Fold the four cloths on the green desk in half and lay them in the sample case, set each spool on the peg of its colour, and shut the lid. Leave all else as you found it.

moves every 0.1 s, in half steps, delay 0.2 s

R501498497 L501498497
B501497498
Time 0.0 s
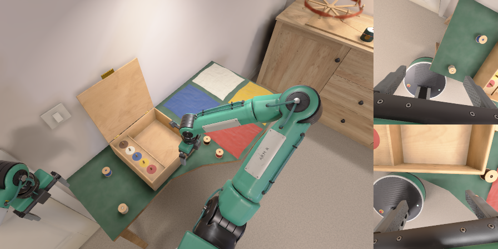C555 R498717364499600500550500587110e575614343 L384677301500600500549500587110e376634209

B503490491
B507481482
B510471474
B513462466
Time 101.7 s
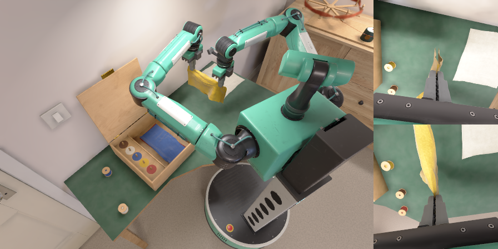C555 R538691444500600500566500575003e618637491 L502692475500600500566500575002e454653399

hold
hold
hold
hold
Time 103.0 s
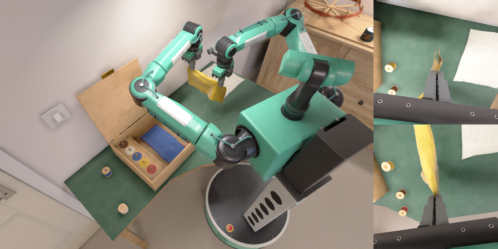C555 R537691444500600500566500575003e618637490 L502692475499600500566500575002e453653398

B488538500
B485547500
B482554500
B481558500
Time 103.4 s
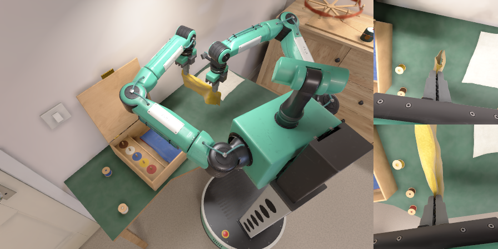C555 R526691431500600500566500575003e606637477 L490692463500600500566500575002e441653386

B481559500
B480560500
B481558500
B483554500
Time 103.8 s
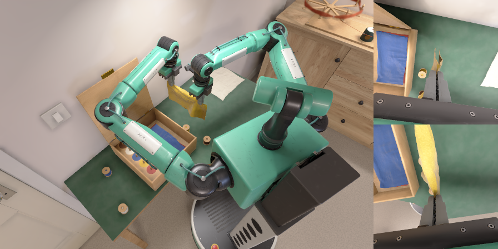C555 R506691411500600500566500575003e587637457 L471692442500600500566500575002e422653366

B485546500
B487538500
B490529500
B494519500
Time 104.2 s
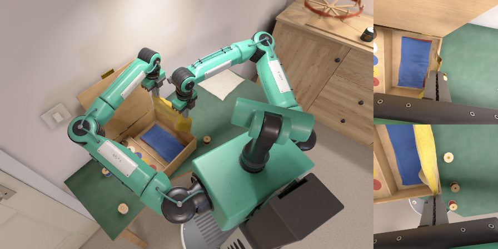C555 R491691395500600500566500575003e572637441 L455692426500600500566500575002e407653350

hold
hold
hold
hold
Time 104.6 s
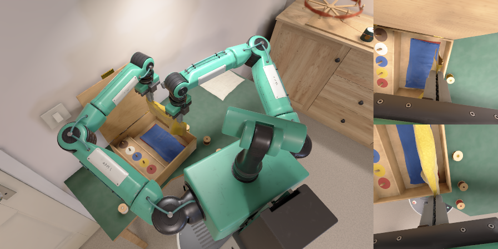C555 R487691391500600500566500575003e569638438 L452692423500600500566500575002e404653346

hold
hold
hold
hold
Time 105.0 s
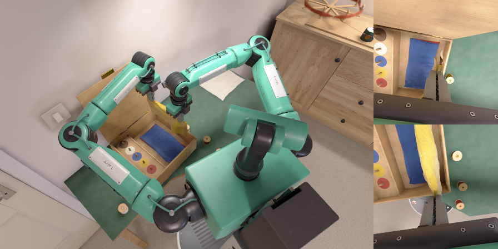C555 R487691391500600500566500575003e568637438 L452692422500600500566500575002e404653346

hold
hold
hold
R497500492 L498498494501500502500
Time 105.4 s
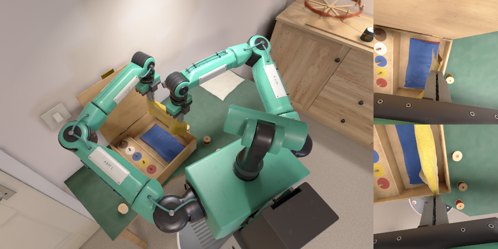C555 R488691392500600500566500575003e568637438 L452692423500600500566500575002e404653346

R492500488501500502500 L493498490
R485502481502500503500 L486498483502500503500
R481506474502500503500 L482500476
R478510469504500502500 L480502473504500502500
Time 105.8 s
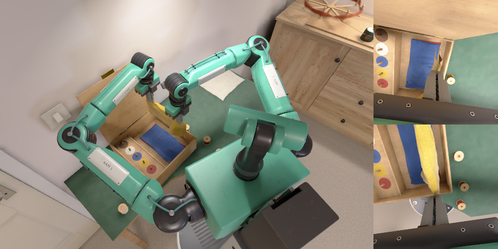C555 R486691389499600501566500575003e566637437 L451692421498600501566500575002e402653344

R478512469503500505500 L478502474505500504500
R477514472503500505500 L479502475503502505500
R480516473503502505500 L482504476502502503500
R482518476503502505500 L482506476502500503500
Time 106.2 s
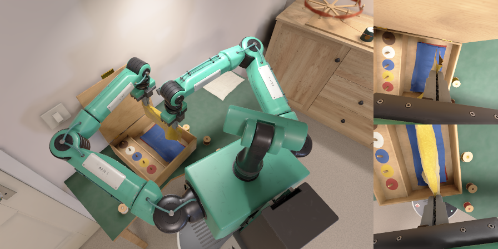C555 R480694383496600504566500575003e559637434 L446693415496600504567500575002e398654337

R482518476503500505500 L482506476503500505500
R483520478503500505500 L483506478506500506500
R484524479505500504500 L484508479506500506500
R485526481505500504500e476502489 L484514479503500505500
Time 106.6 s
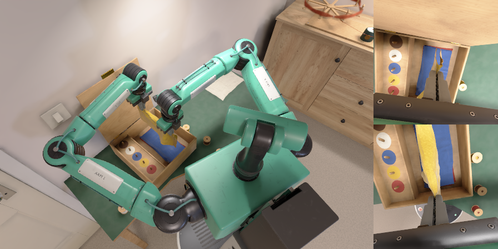C555 R475699378492600506567500575003e553638432 L441694410493600507567500575002e394655331

R488528482503500505500 L484518479503500505500
R489530483504500507500 L486520483506500506500
R491528487503500505500 L487518484506500506500
R495520492502500503500 L492514488503500505500
